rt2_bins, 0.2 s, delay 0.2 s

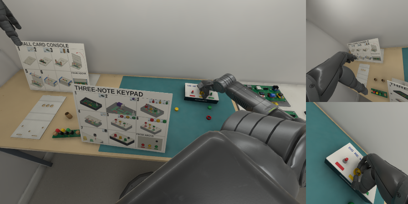R 309 -597 35, 0 0 -100, 86 -51 0, 10, tips 17 28 106, 18 63 108, 6 44 70, -10 40 62, -21 39 56. L 602 58 467, 0 0 -100, -100 0 0, 96, tips 15 12 123, 21 -106 124, 4 -106 125, -13 -107 122, -28 -104 102. Base. Head -35 52. Camera 55 -47 642, 50 -35 -79, -57 -82 0

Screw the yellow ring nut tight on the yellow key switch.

0 128 129 128 128 128 51 255 128 128 128 128 128 128 128 128 127 128 128 127 128 128 127 128 128 128 128 128 128 0 128 128 128 128 128 128 128 128 128 128 128 128 128 128 128 128 128 128 128 128
